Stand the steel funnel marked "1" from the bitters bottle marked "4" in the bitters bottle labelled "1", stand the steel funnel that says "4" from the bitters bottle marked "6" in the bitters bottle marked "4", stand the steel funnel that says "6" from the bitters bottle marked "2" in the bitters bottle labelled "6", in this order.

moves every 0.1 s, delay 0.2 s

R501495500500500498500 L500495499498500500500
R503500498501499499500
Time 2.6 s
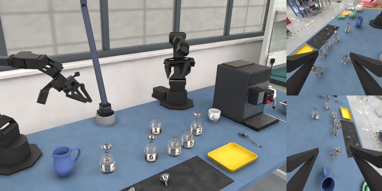C522 R450598471568573504541466415066 L539597540472559424410511542066

R507507495504497499500
R512519489508495499500
R516530483513493500500
R518536480516492499500
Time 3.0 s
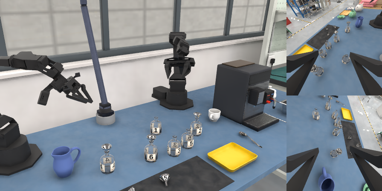C522 R452600470568573508544468416066 L539597540472559424410511542066

R519538478519491499500
R520537478520491498500
R523535478520491497500
R524532479519491497500
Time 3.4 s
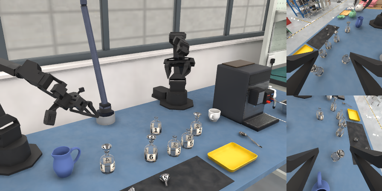C522 R457612463566570528554481418066 L539597540472559424410511542066

R523527480517492497500
R521519482514493497500
R516512486510495497500
R512505490506497497500
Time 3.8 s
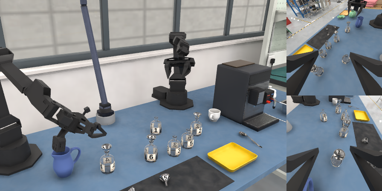C522 R463624457563562547563495422066 L539597540472559424410511542066

R508499494
R506496496
hold
R504493497500500498500
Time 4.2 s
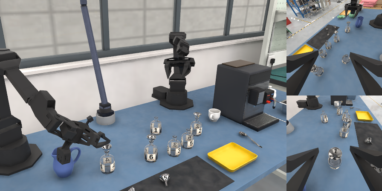C522 R465627455562559552565499424066 L539597540472559424410511542066

R504493497
R504493497500500498488
R505498498501500500500
R508505499502499502500
R509514502503499504500
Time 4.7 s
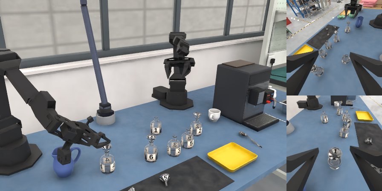C522 R465627455562559552565500424061 L539597540472559424410511542066

R509522505502499504500
R508522506
R507517504
R505511503
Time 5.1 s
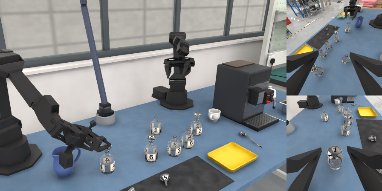C522 R467633456558560555565506424054 L539597540472559424410511542066

R503506503
R502502503
hold
hold
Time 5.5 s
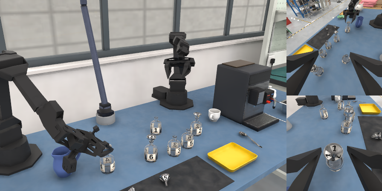C522 R468637457558560554565505424054 L539597540472559424410511542066

R501499501
R501499501500500499476
hold
hold
hold
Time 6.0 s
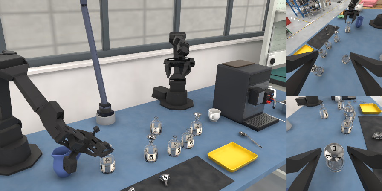C522 R468638457558560555565505424045 L539597540472559424410511542066

hold
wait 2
R502493500499500498490
R503484499498500496500
R503476498497500494500
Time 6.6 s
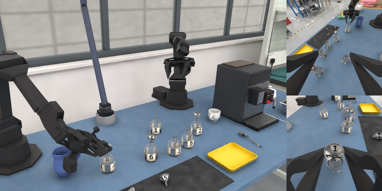C522 R468638457558560555565505424037 L539597540472559424410511542066

R504469498495500492500
R508463503
R515461512496501494500
R525466526
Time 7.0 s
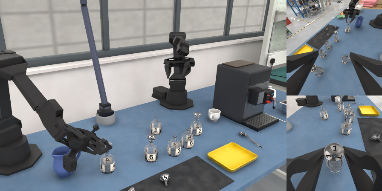C522 R468634457560559553566502424037 L539597540472559424410511542066

R534478541499501496500
R540487552500501497500
R543491558
R545493561
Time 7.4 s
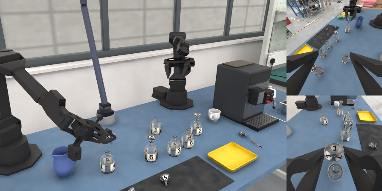C522 R475628465561559552565500424037 L539597540472559424410511542066

R545493563
R545492563500501497500
R545492563
R546491562500502497500
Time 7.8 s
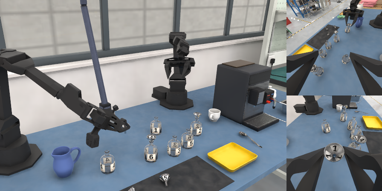C522 R487628485561559552564501423037 L539597540472559424410511542066

R546490561
R546489561
R546488561500501496500
R544488558
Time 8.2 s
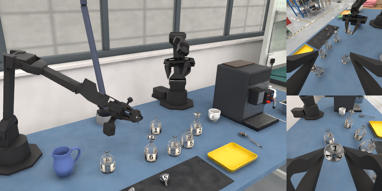C522 R500629504562559551563501422037 L539597540472559424410511542066

R541489554
R533491543500500496500
R524495529
R515498515500500497500
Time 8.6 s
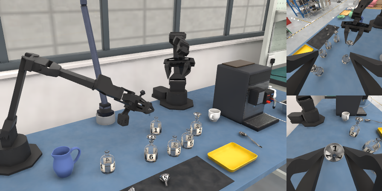C522 R513629523563559551562502421037 L539597540472559424410511542066

R508500505
R505498501
R504494500501501498500
hold
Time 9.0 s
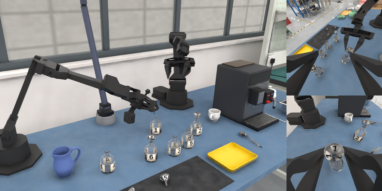C522 R516631528563559551562501422037 L539597540472559424410511542066

hold
R503493500
R506494498
R510494497500501498500
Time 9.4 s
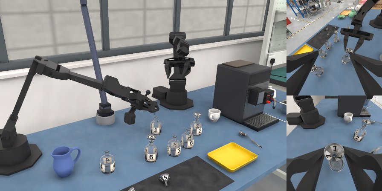C522 R517632528563559551562501422037 L539597540472559424410511542066

R510493496
R509490497
R507489498501501497500
hold
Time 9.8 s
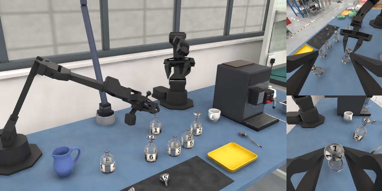C522 R518633527563559550562501421037 L539597540472559424410511542066

hold
R504493499501500498500
R503498499500500499500
R502502499500500500500
R502503499
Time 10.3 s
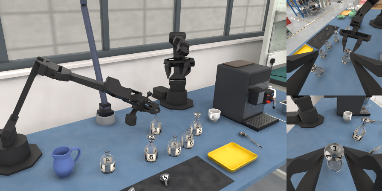C522 R518634527563559550562501421037 L539597540472559424410511542066

R503502500500501500500
R504503500
R504504500
R504505500499500500500
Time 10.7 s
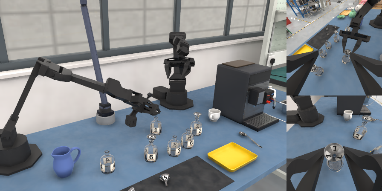C522 R518635527563560550561502421037 L539597540472559424410511542066

R504496500500500499500
hold
hold
R504491500501500498523
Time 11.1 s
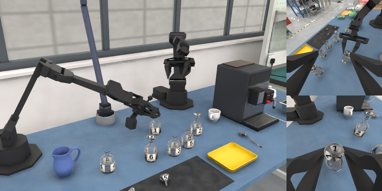C522 R518639527561562549561502421037 L539597540472559424410511542066

hold
R504490500
hold
hold
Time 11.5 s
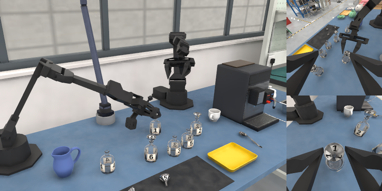C522 R518639527561562550561502421055 L539597540472559424410511542066

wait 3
R504469500501500496500
R504452497501500495500
R501445483
R498444466501499493500
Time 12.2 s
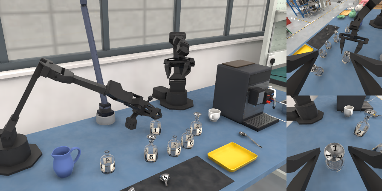C522 R518639527561562550561503421060 L539597540472559424410511542066

R494456445501498494500
R490472431
R487481425502499497500
R485483426503498497500
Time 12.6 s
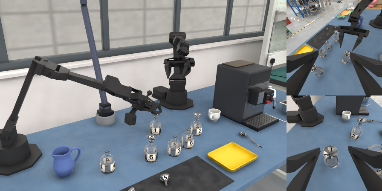C522 R516630518561561551564501423060 L539597540472559424410511542066

R485483429
R486484431502497497500
R489488435502498498500
R491492441502498498500
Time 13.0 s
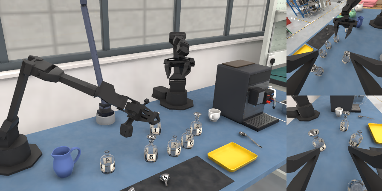C522 R512630494560560553565502424060 L539597540472559424410511542066

R494494455502498498500
R496495468
R499492482
R501490491500499498500
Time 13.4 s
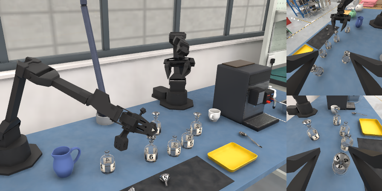C522 R508631475558560555567503426060 L539597540472559424410511542066

R503490496
hold
hold
R507498502500500498494
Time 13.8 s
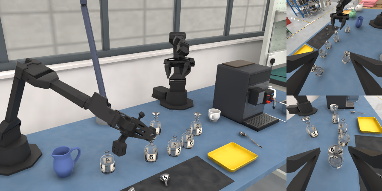C522 R508631472558560556568504426060 L539597540472559424410511542066

R510505505
R511509508
R512507509499500498500
R510502507
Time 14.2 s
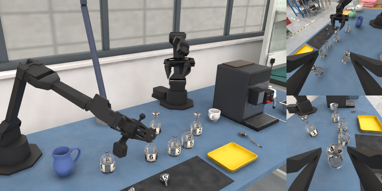C522 R509635473557560556568504426054 L539597540472559424410511542066

R509498503
hold
hold
hold
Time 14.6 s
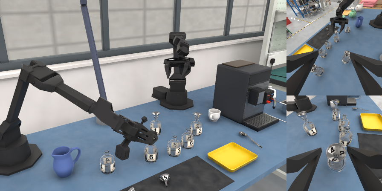C522 R510638475557561556568505427054 L539597540472559424410511542066

hold
R505491497
R504491495500500498500
R504492494
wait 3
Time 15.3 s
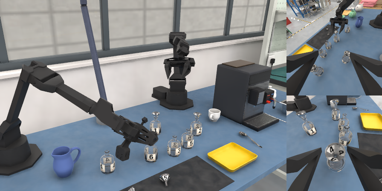C522 R510638474556561556568505427054 L539597540472559424410511542066

hold
R504490498500500498476
hold
hold
hold
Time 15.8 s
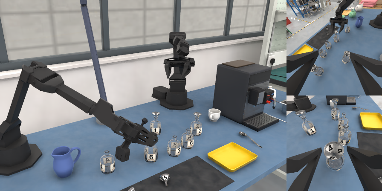C522 R510638473556561556568505427045 L539597540472559424410511542066

hold
hold
R504485498500501496500
R504475499499501495490
R504467499499501493500
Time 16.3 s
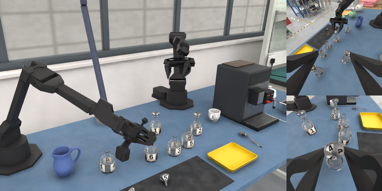C522 R510638474556561556568505427037 L539597540472559424410511542066

R504459499498501492500
R499455497
R489456493
R473462488
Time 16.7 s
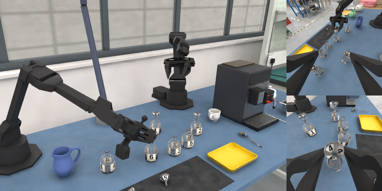C522 R510634473558560555568503426037 L539597540472559424410511542066

R456472481500501496500
R445480476500502496500
R440486473
R438488473
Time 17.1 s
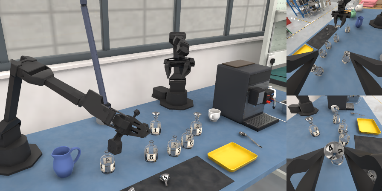C522 R499628469559559555568501426037 L539597540472559424410511542066

R438490475500502497500
R441490478500502497500
R447492481500502497500
R459497486
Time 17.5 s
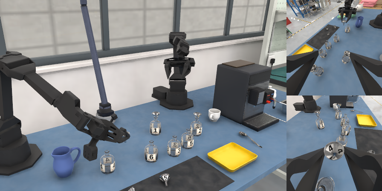C522 R480628460561558554566500425037 L539597540472559424410511542066

R473505490501502499500
R486508495
R494505498
R498501499
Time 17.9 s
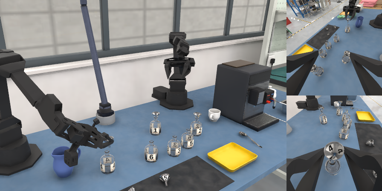C522 R469631456562558553565501424037 L539597540472559424410511542066

hold
hold
R499502499501501501500
R498505499502501502500
R497505499
